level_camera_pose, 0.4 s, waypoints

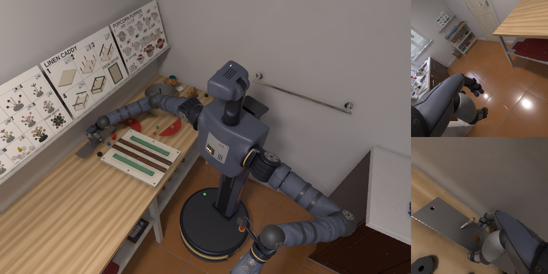R -592 1220 1017, 0 100 0, -90 0 44, 62, tips 15 8 125, 24 84 125, 6 85 125, -10 42 57, -22 41 52. L 173 966 221, 1 100 0, 71 0 71, 33, tips 14 -23 124, 23 -70 125, 6 -71 125, -10 -40 66, -22 -39 60. Base. Camera 2090, 5 75 66, 100 -7 0
R352805504500600500410500544062t500500500i500500500m500500500r500500500l500500500 L543742305501600500571500571033t500500500i500500500m500500500r500500500l500500500 B500500500

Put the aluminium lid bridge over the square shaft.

R355794499500600500408500540047t502536493i499480497m499483496l500501499 L543742305500600500571500571033t500501500
